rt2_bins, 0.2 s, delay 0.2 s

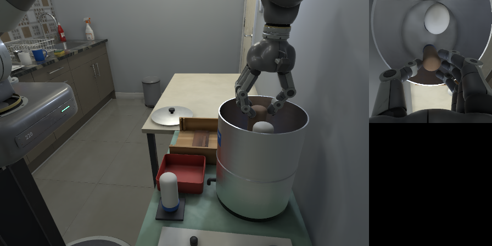R 657 211 278, -7 -1 -100, -100 -3 7, 48, tips 0 -33 176, 30 25 176, 0 39 179, -30 25 176. Base. Camera 537 -372 547, -14 86 -49, 99 13 -4

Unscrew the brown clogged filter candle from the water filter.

0 127 129 139 128 128 110 167 128 128 128 128 128 128 128 126 128 128 128 128 128 128 128
